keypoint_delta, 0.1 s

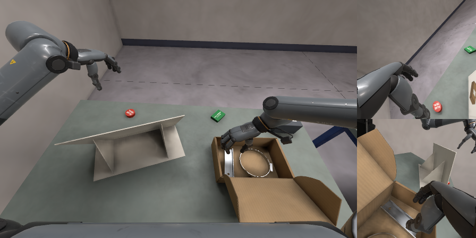R 235 557 269, -6 98 -19, -100 -5 2, 50, tips 17 10 124, 26 72 124, 6 81 125, -15 79 121. L -268 330 457, 6 99 13, -42 14 -89, 85, tips 16 4 123, 28 -97 125, 6 -97 125, -17 -98 121. Base. Head 0 52. Camera 659, 0 79 62, 100 0 0

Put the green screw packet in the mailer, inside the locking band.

R499468520525501494474500507t500490500i502520500m500511499r499514500 L500500500t500500500i500499500m500500500r500501500 B500500500
